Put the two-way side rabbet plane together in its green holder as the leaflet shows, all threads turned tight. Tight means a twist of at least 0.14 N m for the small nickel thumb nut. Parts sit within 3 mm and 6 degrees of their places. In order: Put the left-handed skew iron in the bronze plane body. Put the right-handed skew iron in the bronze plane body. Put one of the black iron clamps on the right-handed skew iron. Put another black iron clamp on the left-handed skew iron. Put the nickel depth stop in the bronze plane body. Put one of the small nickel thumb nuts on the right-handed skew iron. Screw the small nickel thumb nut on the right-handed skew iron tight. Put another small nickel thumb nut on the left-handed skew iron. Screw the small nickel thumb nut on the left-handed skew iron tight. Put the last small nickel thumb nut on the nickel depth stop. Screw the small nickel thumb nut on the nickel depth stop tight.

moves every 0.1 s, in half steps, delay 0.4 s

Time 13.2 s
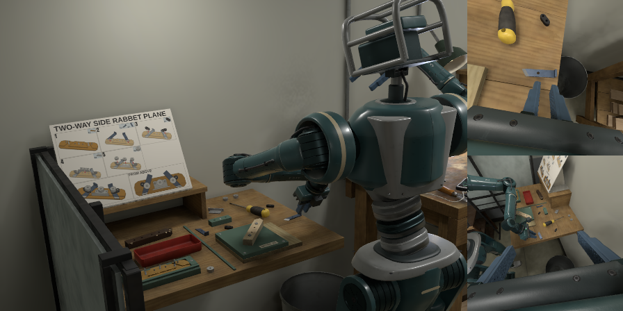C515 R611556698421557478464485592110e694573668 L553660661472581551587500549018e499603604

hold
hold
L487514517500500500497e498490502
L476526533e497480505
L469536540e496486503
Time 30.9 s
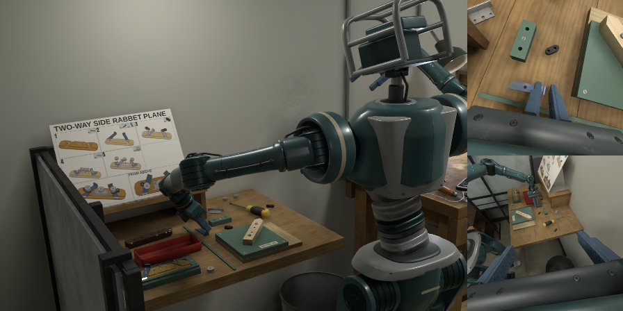C515 R611556698421557478464485592110e694574668 L470664637545584530556500417015e474589558

hold
hold
hold
L500496500
L500476500
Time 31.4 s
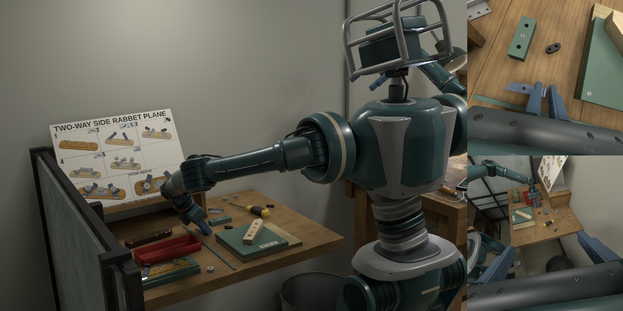C515 R611556698421557478464485592110e694574668 L470667637545584530556500417008e474590559

L498452500
L498432498e493466485
L500424498498498500500
L497430494492490499500
L494444487484480499500
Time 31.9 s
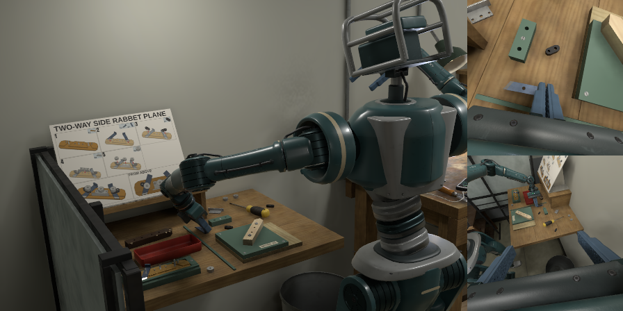C515 R611556698421557478464485592110e694574668 L470663637545584530556500417003e474589558

L490464479477470498500
L487486474469460498500
L484502466461446497500
L480508459455434500500
L479510455456428504500
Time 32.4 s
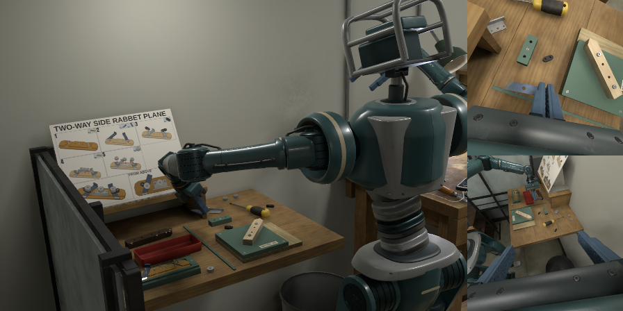C515 R611556698421557478464485592110e694574668 L469646635542586528564494423003e472581553

L479508455456424506500
L477508455459424508500
L478510457461422511500
L480510457464422513500
L479508455466422516500
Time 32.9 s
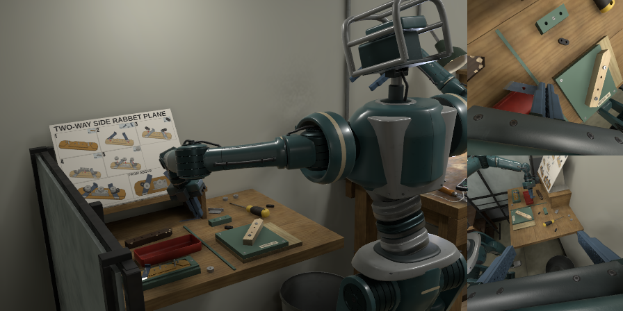C515 R611556698421557478464485592110e694574668 L465647625530594515593474476003e472578549

L477506455469420520500e500490490
L478506457471420522500e499490492
L479508455474420523500e501494492
L477508455476422527500
L477506455479420530500
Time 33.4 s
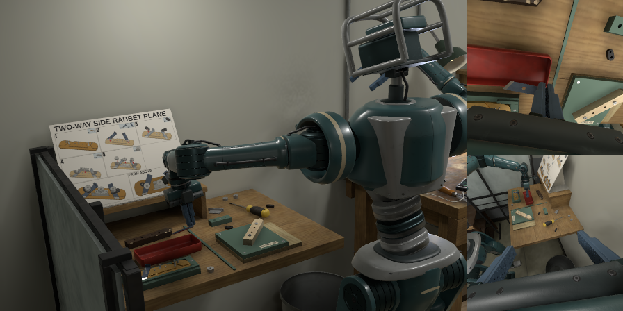C515 R611556698421557478464485592110e694573668 L459649613514599498585489551003e473576545

L479506455483422532500
L479506455486422535500
L478506457487422539500
L478506457491424540500
L480504457494424542500
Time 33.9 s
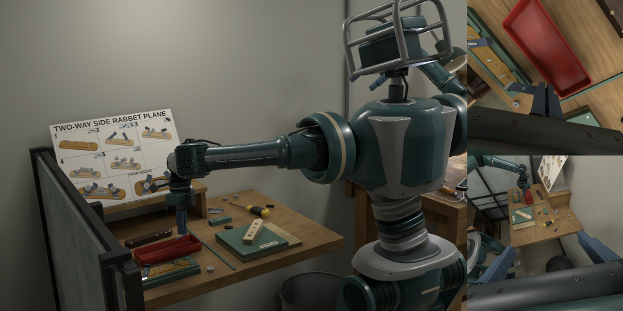C515 R611556698421557478464485592110e694573668 L453651601498598481528519594003e473575543

L479504455496426545500
L480504457497428549500
L480504457499432549500
L481504463502440544500e499498496
L487502476501462528500
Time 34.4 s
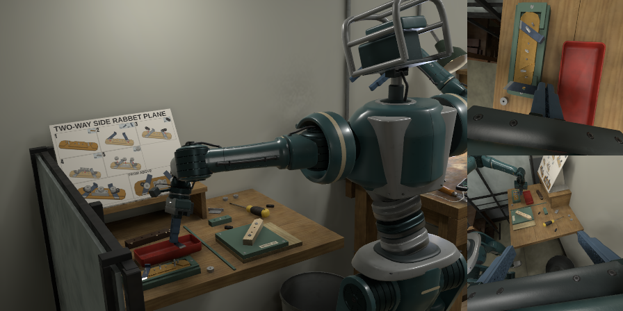C515 R611556698421557478464485592110e694574668 L448653589483592465453523585003e473576540

hold
hold
L502500502500500500500
hold
L500500500
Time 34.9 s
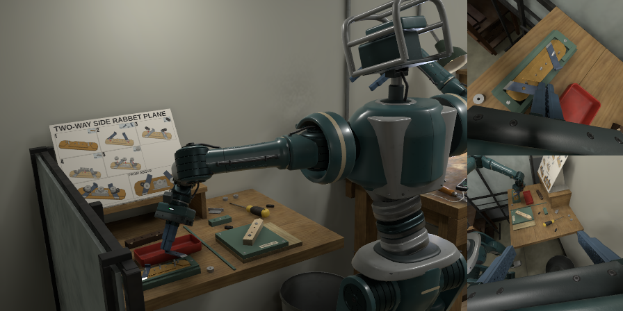C515 R611556698421557478464485592110e694574668 L443654580472584453414500551003e473577539

L498500498
L494506489502500500500
L488512482
L491514485502498500500
L497514494
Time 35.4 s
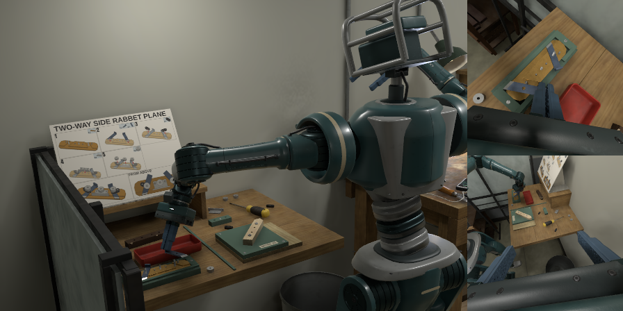C515 R611556698421557478464485592110e694574668 L443654580471584453414500551003e473577540

L500516500
L500520500
L500522500
L502522500
hold
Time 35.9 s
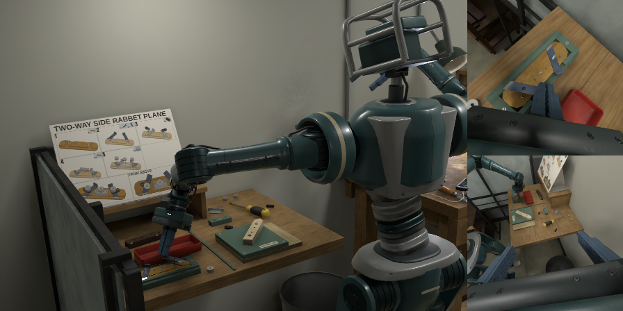C515 R611556698421557478464485592110e694574668 L442657578472584454414499550003e474577538

L500504500
hold
hold
L500500500500502500510
hold
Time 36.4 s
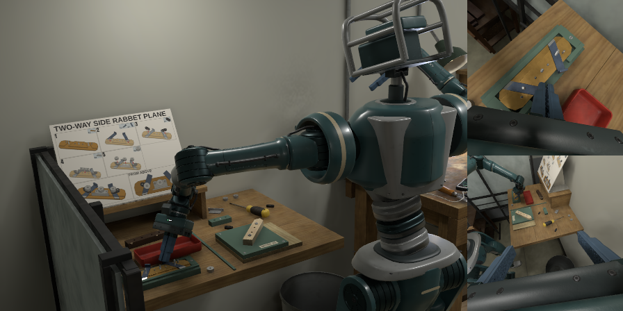C515 R611556698421557478464485592110e694574668 L442661578472584454414499550003e473578540

hold
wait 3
L503478504
L508458513502502500515
L527460536504510497500
L549476558503520495500
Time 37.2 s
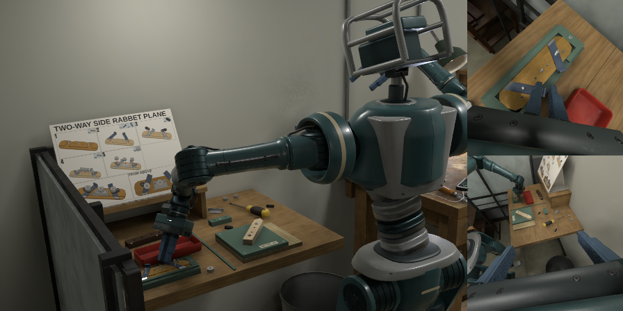C515 R611556698421557478464485592110e694574668 L442661578472584454414499551013e473578540

L563488576504526497500
L568496583504528497500e492494554
L573500586506530497500
L573498586506530497500
L573500588504530497500
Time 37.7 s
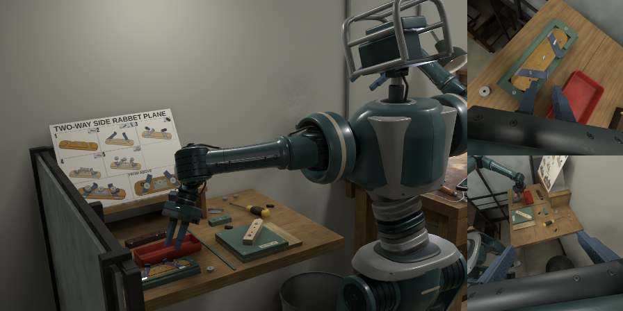C515 R611556698421557478464485592110e694574668 L449654587469586459420500560028e473577540

L571500588504530499500
L573500588504530499500
L573498586502530502500e513500583
L571498585502530502500e520496588
L571498587503530504500
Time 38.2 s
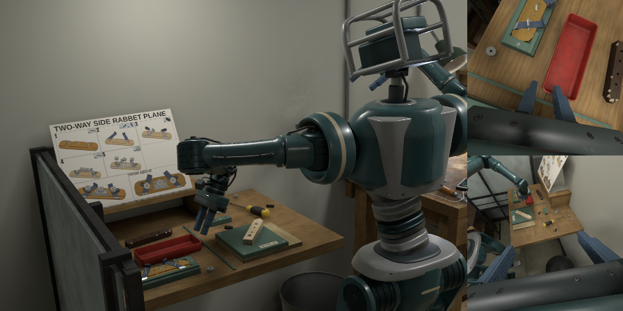C515 R611556698421557478464485592110e694574668 L468653610461588472439498579028e472577556

L571500587501530504500
L573498586501530504500
L573498588501530504500
L573498586501528506500
L573498586499528508500
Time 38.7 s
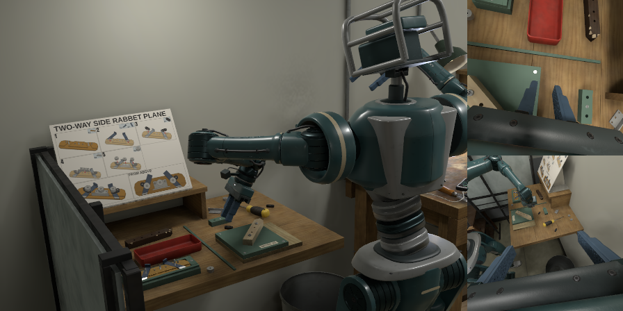C515 R611556698421557478464485592110e694573668 L488653634453587486464495593028e477577579

L573496586499530508500e568500581
L573496588499530508500
L573496588499530508500
L571498587498528511500
L573498586498528513500
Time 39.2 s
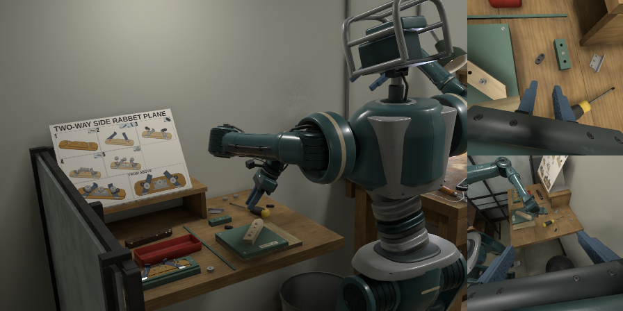C515 R611556698421557478464485592110e694573668 L507653657446584499490495599028e490580602

L573498584498528513500
L568502581498526511500
L547518558498518509500
L524532530499510504500
L508526511
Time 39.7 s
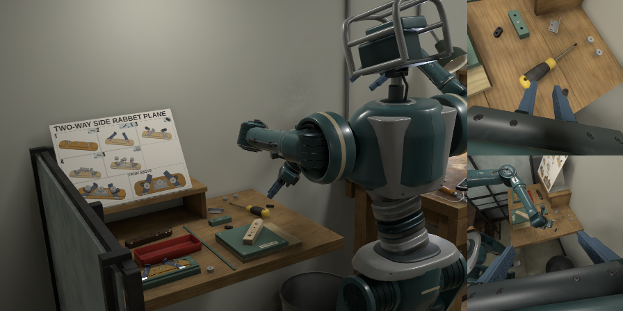C515 R611556698421557478464485592110e694573668 L527652681440579512517497599028e511581620

hold
hold
hold
L479512506500500500497
L459524512
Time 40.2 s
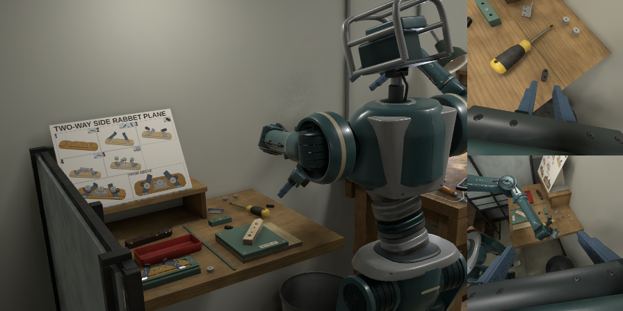C515 R611556698421557478464485592110e694574668 L536656691437576518528500596028e528586627

L448536514500500502500
L450540513
L465538509
L485530505
L498518502502500500500
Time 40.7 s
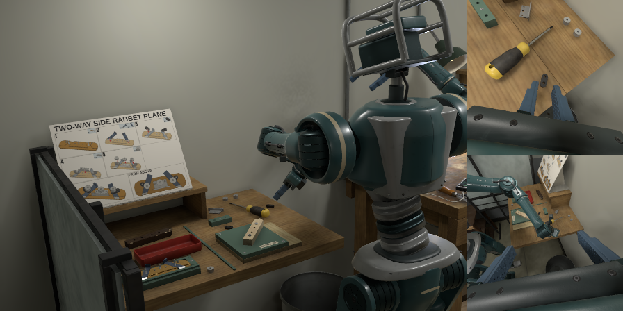C515 R611556698421557478464485592110e694574668 L530660693437576518529500596025e527587626

hold
hold
hold
L500500500500500500475
hold
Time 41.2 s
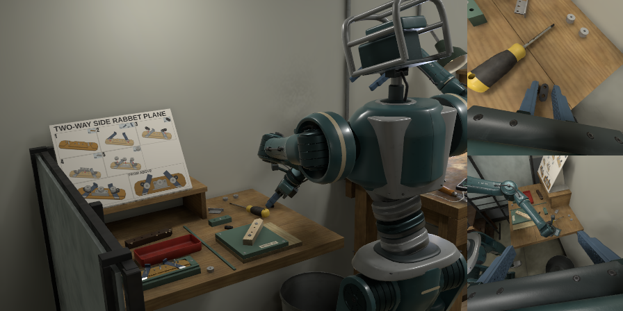C515 R611556698421557478464485592110e694574668 L524667695437575519528500596025e527593625

hold
hold
hold
hold
L500488500
L500466500
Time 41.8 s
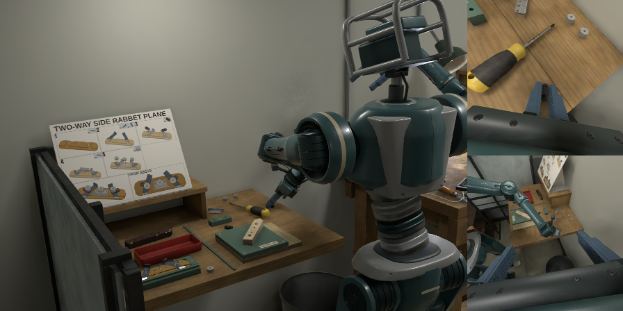C515 R611556698421557478464485592110e694574668 L524667695437575519528499596013e527593625

L495446495498502498500
L491434485497504496500
L478442468493512495500
L463466444490522492500e407448458
L450486426488530488500
L444496415485534486500
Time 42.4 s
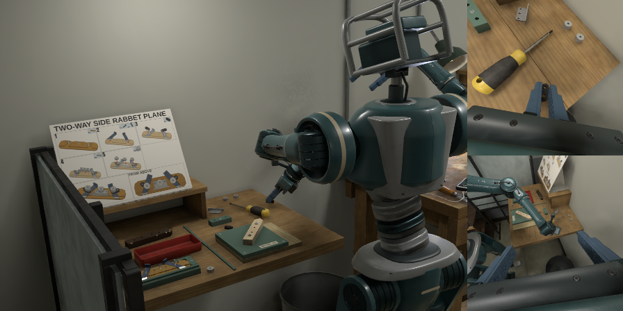C515 R611556698421557478464485592110e694574668 L524661694437576519529500596013e524589625

L443500411486538488500
L442502409488540488500
L444502409490538488500e417474391
L445500411492538489500
L443500411494540491500
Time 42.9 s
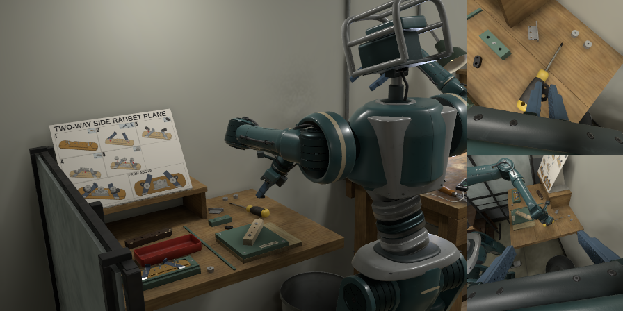C515 R611556698421557478464485592110e694574668 L514652679449582525549504587013e499576612

L444502409496540491500
L445500411498540490500
L445498411499540492500e477510344
L445498413501540494500e496520346
L445498411503542493500e510524346
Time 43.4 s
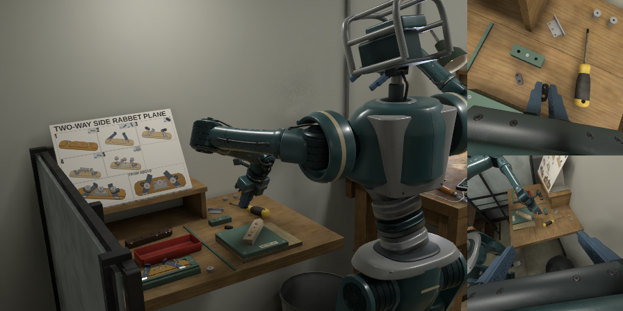C515 R611556698421557478464485592110e694573668 L499652654468589533578504563013e478571581

L442498409503542495500
L442498409506542497500
L443498411508542497500
L446498415509540496500
L447498414510540498500
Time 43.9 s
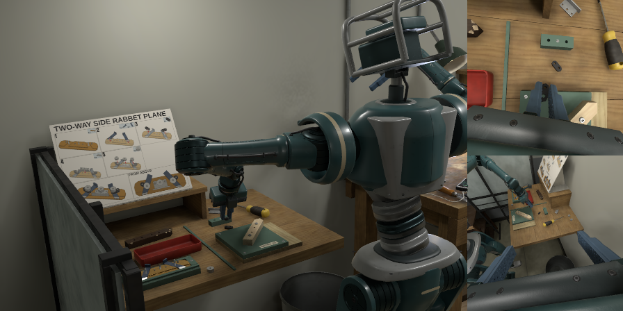C515 R611556698421557478464485592110e694574668 L485652630489590542595497530013e473574540

L447498410512542498500
L447496412514542497500
L445494413516540499500e528522466
L445494413518538499500e520524478
L445496411520538500500e509522492
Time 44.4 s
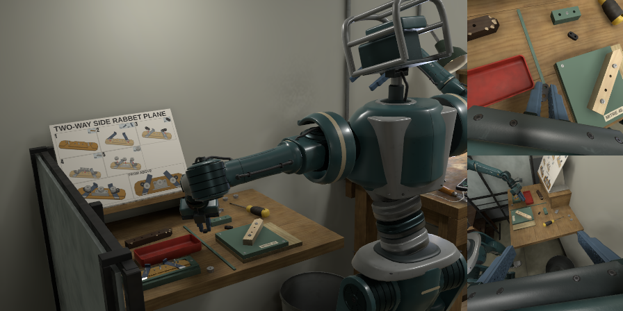C515 R611556698421557478464485592110e694574668 L470651606509586549600494493013e485579511

L453506423518534501500e499516504
L471524453513522502500
L486530478504510501500
L495518493
hold
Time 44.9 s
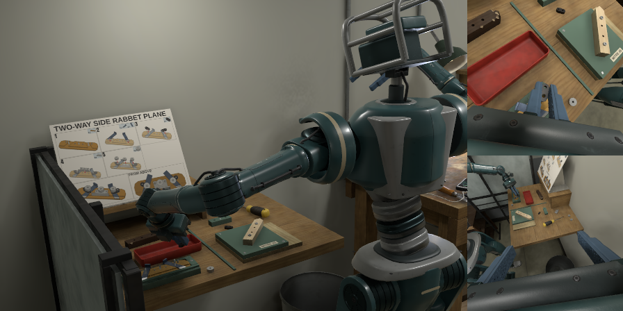C515 R611556698421557478464485592110e694574668 L455650582529578556591496459013e491584503

hold
L504506509502500500500
L509512517
L507512515502500502500e495490505
L503512506e491488508
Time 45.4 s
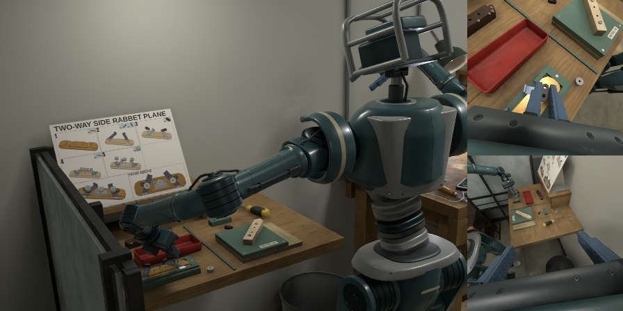C515 R611556698421557478464485592110e694573668 L451654575534575557586499449013e490585505

L500514500e493490507
L500516500e492492510
L500518500e490492512
L500518500
L500514500
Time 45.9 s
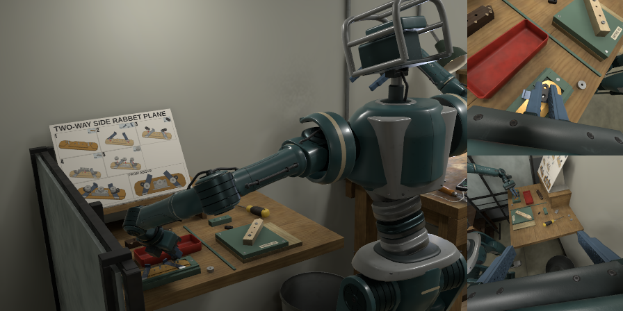C515 R611556698421557478464485592110e694574668 L452657578534574558586500449013e488583507

hold
hold
hold
L500502500500500500510
hold
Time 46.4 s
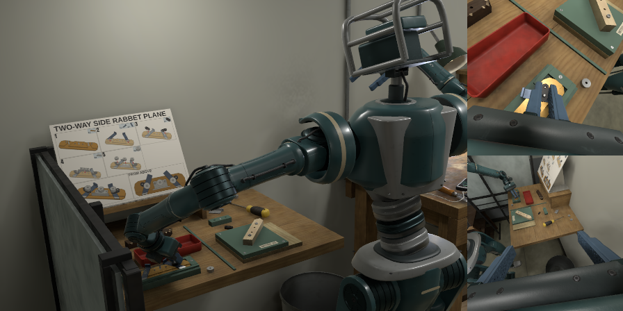C515 R611556698421557478464485592110e694573668 L452661578534574558586500449013e486582509

hold
hold
hold
hold
L501478504
L505460513499504504505e506486489
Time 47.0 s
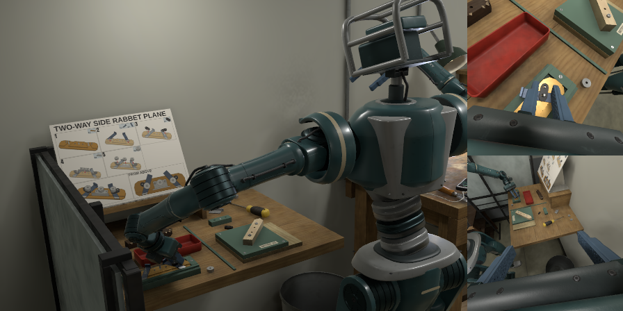C515 R611556698421557478464485592110e694574668 L452661578533574558586500449023e486582509

L515462536497516517500
L526474562495528527500
L532486584494536536500
L536496593493542538500
L538498597491546538500
L538498597488546537500
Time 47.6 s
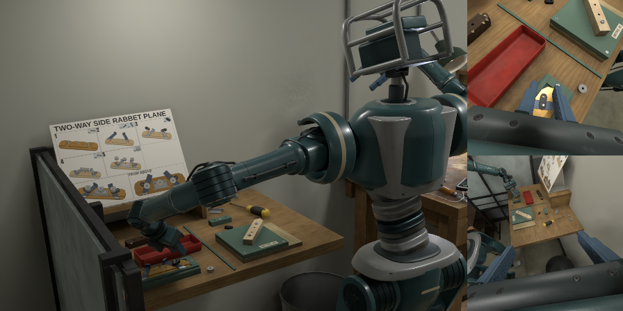C515 R611556698421557478464485592110e694574668 L454654583532578554582507443028e487580508

L538498595488546533500
L538498595487548531500
L538498595487550529500
Re500502500 L538498597485550527500e479478626
L536496595482550526500e489478638
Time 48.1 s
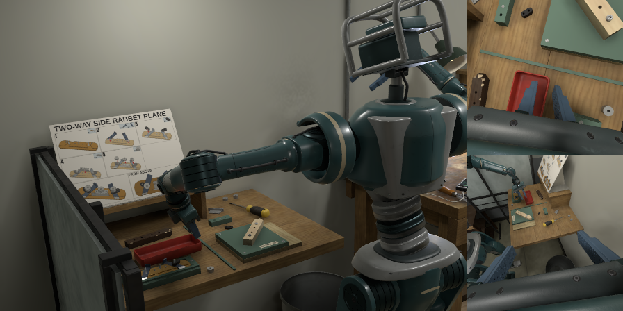C515 R611556698421557478464485592110e694573668 L464653609521591536547523415028e479577521

L536496595482552522500e503478636
Re502498498 L538498595479552520500
L537500589481548516500
L528516564486536511500
L514532534493520505500
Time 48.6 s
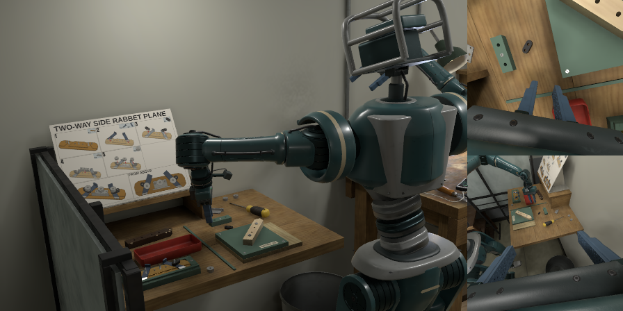C515 R611557698421557478464485592110e694574668 L474653634509599514497515401028e472572553

L504524511
hold
L500500500
L500500500500500500500
hold
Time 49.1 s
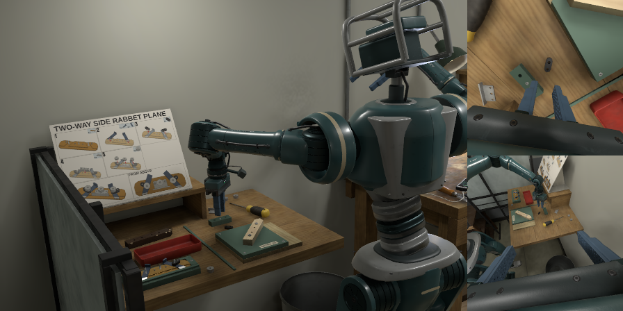C515 R611556698421557478464485592110e694573668 L481656651501600500465500406028e478572582

L502502498500500500497
L511514494
L523528490500498502500
L530540486500496502500
L530546486500496500500
L519540492
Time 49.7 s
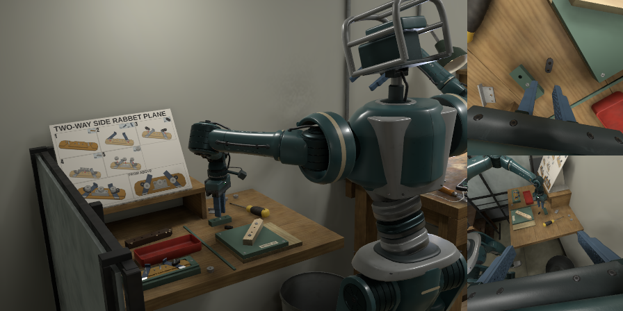C515 R611556698421557478464485592110e694573668 L481657651501600500465500406027e478572582

L508530497500498500500
L502516500
hold
hold
L500500500
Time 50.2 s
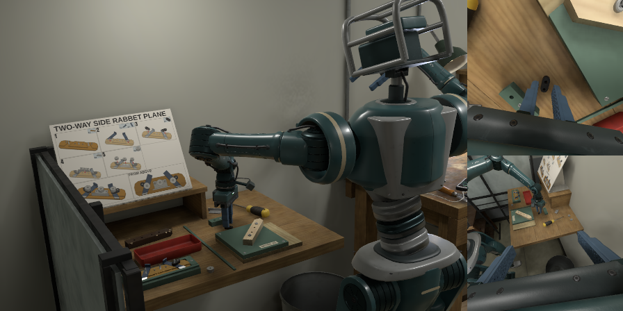C515 R611556698421557478464485592110e694573668 L487667648500600500467500406025e478576583

L500500500500500500475
hold
hold
hold
L500496500
L498476498
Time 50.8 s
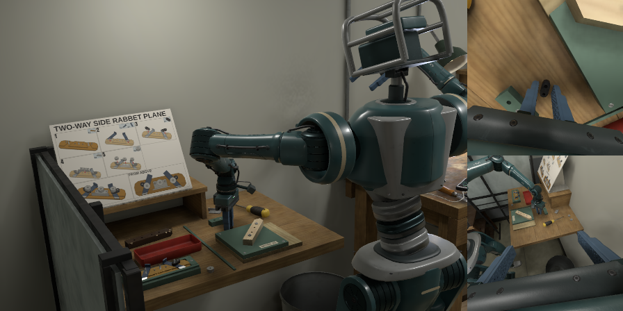C515 R611556698421557478464485592110e694573668 L487669648500600500468500405019e478577584

L493456493
L478450471500496500500
L462454448500494500500
L448462426500492500500
L440470416500490500500
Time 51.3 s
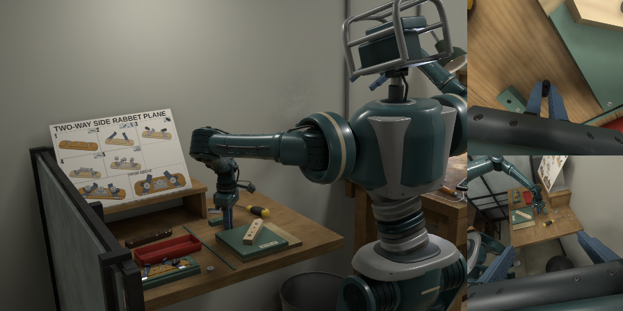C515 R611556698421557478464485592110e694573668 L487667648500600500468500405013e478576583

L435474410500490500500e487492407
L435476410498490500500e495490405
L435474412498490500500
L437476412500490498500
L435474412500490500500
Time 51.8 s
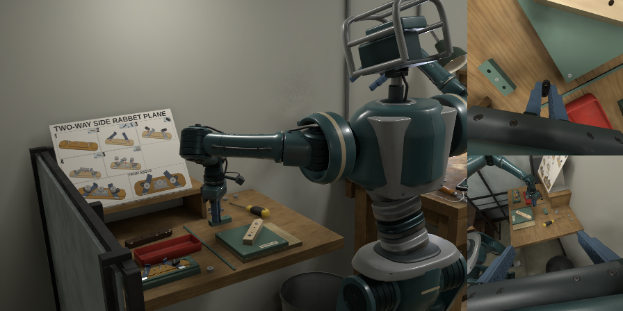C515 R611556698421557478464485592110e694573668 L477655633499600501473501404013e473571564

L435474410500490500500
L435474412500490500500
L435476412498490500500
L435476410498490500500
L435474410500490500500
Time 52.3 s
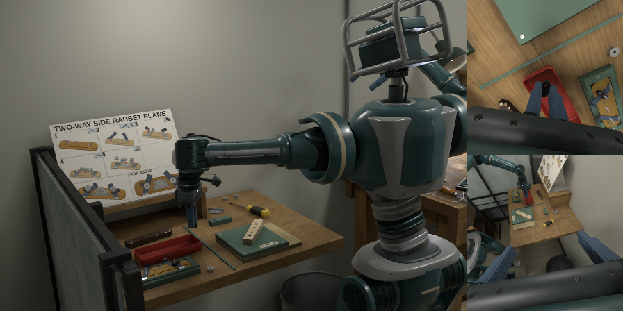C515 R611556698421557478464485592110e694573668 L459649609500600501483501402013e474572538

L433474411500490500500
L435478412500490500500
L440500418498490500500
L448526426498492500500
L465550452e504506497
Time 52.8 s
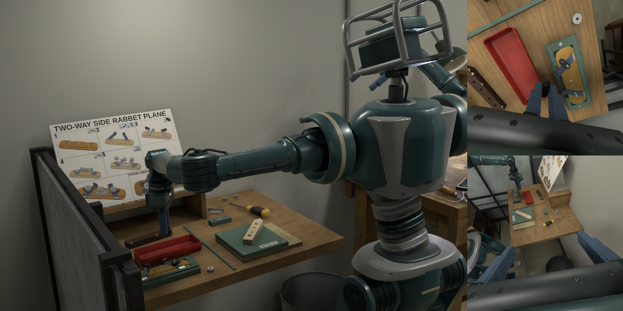C515 R611556698421557478464485592110e694573668 L442642585500600501492501400013e479577520

L484564479500498502500e499506504
L495564497
L500554500
L500532500
hold
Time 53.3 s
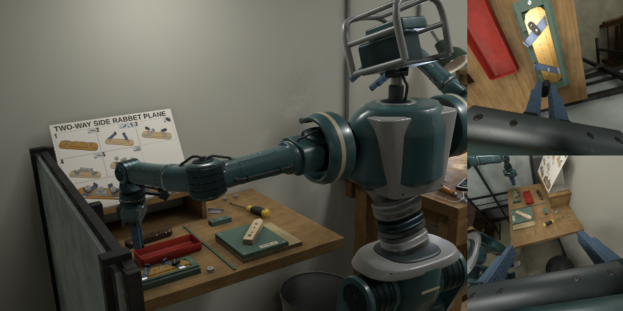C515 R611556698421557478464485592110e694573668 L428645565501600501499501400013e482579515

hold
hold
hold
L513504502500498500500
L522510500500496500500
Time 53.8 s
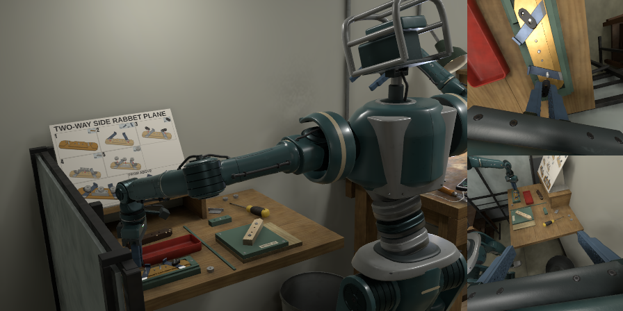C515 R611556698421557478464485592110e694573668 L427656564500600501499501400013e481578517

L516512499
L506512499
L502516500
L500518500
L500518500
L500518500
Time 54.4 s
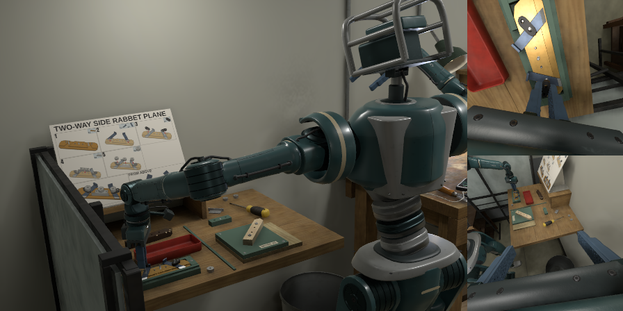C515 R611556698421557478464485592110e694573668 L430657564500600501501501400013e482579515

L500512500
hold
hold
L500500500500500500510
L500500500500500500509
